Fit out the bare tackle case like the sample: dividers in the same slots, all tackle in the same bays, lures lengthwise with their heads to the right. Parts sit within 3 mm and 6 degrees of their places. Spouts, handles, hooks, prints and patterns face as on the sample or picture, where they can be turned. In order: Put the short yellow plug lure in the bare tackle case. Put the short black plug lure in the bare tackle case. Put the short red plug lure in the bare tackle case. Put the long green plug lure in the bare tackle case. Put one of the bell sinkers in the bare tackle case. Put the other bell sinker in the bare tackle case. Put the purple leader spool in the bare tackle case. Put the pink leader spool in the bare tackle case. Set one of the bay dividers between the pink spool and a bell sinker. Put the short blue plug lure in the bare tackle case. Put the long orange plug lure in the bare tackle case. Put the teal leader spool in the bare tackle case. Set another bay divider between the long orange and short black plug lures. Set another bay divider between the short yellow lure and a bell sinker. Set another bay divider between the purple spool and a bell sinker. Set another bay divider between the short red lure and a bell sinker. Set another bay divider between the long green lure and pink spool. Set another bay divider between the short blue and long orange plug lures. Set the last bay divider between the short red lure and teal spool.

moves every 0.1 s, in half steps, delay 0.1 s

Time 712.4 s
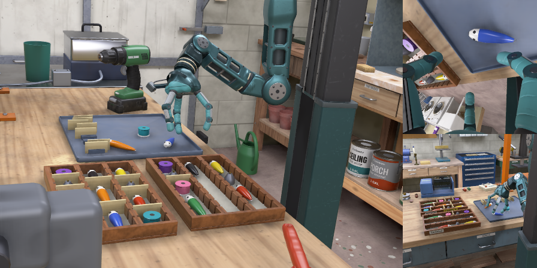C518 R496608590514592463566520573098t500443652i549529652m450529652e560585633

R500522500
R499512502
R484504508
R469500511
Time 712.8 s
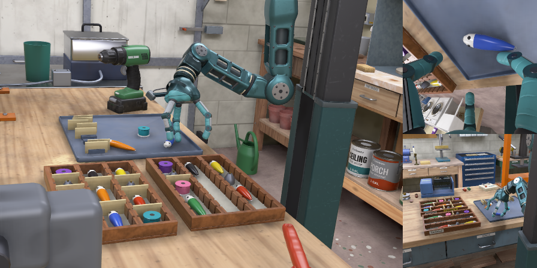C518 R496614590514592463565519573098t500443652i549529652m450529652e562584633

R460500509
R458500505
R460500499
R461498492
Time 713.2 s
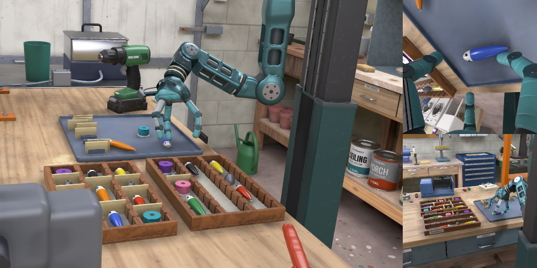C518 R488614592514592463565520573098t500443652i549529652m450529652e554585632

R464498484
R469500481
R482500488
R492500497
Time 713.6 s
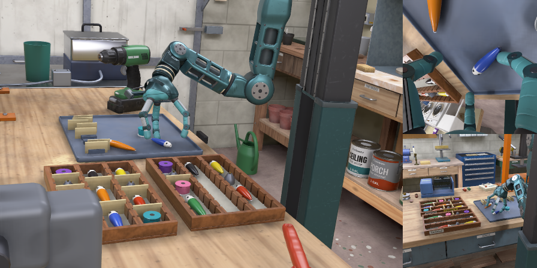C518 R480614589514592463565519573098t500443652i549529652m450529652e546585631

hold
hold
R497498490
R492498481
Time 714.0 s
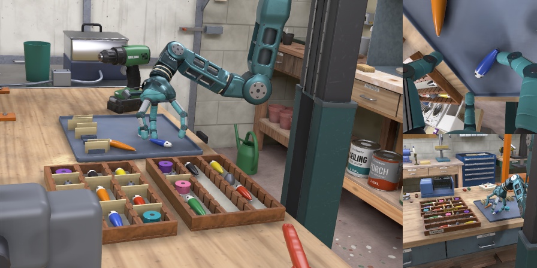C518 R479614589514592463565519573098t500443652i549529652m450529652e545585631

R487500477
R484500475
R488500470
R492500468
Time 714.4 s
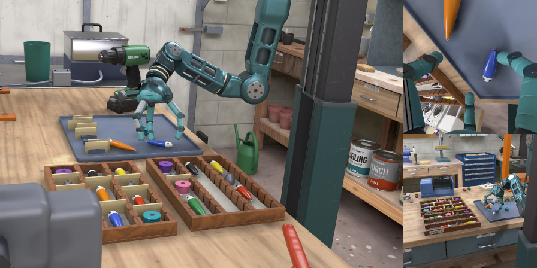C518 R477614585514592464565519573098t500443652i549529652m450529652e542585630

R496500469
R500496472
R501486483
R500474497505500504500
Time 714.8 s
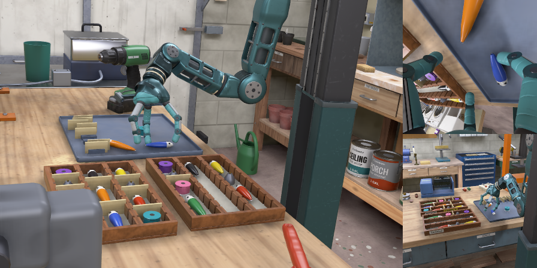C518 R475614578514592464565519573098t500443652i549529652m450529652e540584628

R503468512533500513500
R506470525564500522500
R507482536570502525500
R506498543565502524500
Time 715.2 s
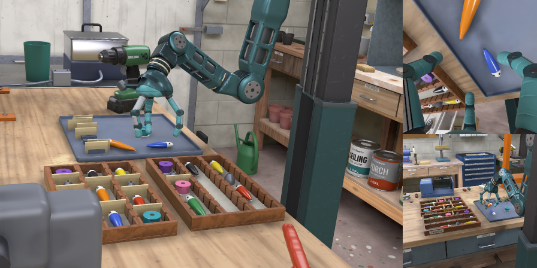C518 R476608580505599487564507577098t500443652i550529652m450529652e537584625

R506506551562500521500
R506506551558500520500
R502502532536500513500
hold
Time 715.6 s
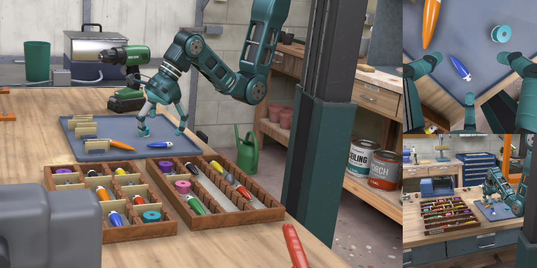C518 R477608592488594533565482574098t500443652i550529652m450529652e540584622

R499500502
hold
hold
hold
